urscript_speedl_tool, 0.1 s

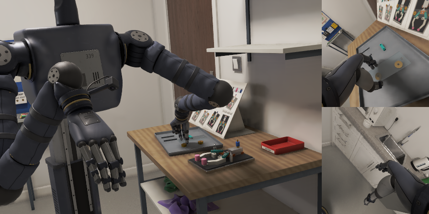R -138 261 634, 0 100 0, 60 0 -80, 96, tips 15 -12 123, 21 106 124, 4 106 125, -13 107 122, -28 104 102. L 71 482 1509, 5 100 2, 22 1 -97, 47, tips 16 -15 124, 23 -77 126, 6 -77 126, -10 -43 56, -22 -42 51. Base. Camera 524, -2 20 98, 100 9 0

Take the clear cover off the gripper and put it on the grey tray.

speedl(in_tool([0.000, 0.000, 0.000, 0.00, 0.00, 0.00]), a=5) # right
rq_move(0) # right
set_thumb([0.000, 0.000, 0.000]) # right
set_index([0.000, 0.000, 0.000]) # right
set_middle([0.000, 0.000, 0.000]) # right
set_ring([0.000, 0.000, 0.000]) # right
set_little([0.000, 0.000, 0.000]) # right
speedl(in_tool([-0.002, 0.001, 0.041, 0.00, 0.00, 0.00]), a=5) # left
rq_move(170) # left
set_thumb([0.000, 0.000, 0.000]) # left
set_index([0.000, 0.000, 0.000]) # left
set_middle([0.000, 0.000, 0.000]) # left
set_ring([0.000, 0.000, 0.000]) # left
set_little([0.000, 0.000, 0.000]) # left
set_base([0.000, 0.000, 0.00])
